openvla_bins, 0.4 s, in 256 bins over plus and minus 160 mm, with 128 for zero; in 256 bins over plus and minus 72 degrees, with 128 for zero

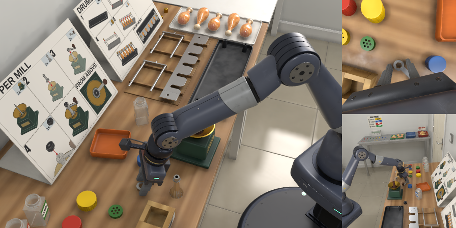R -80 196 1165, -31 69 65, -19 -72 67, 39. Camera 976, 0 -71 -70

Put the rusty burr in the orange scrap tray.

137 94 105 127 131 133 91
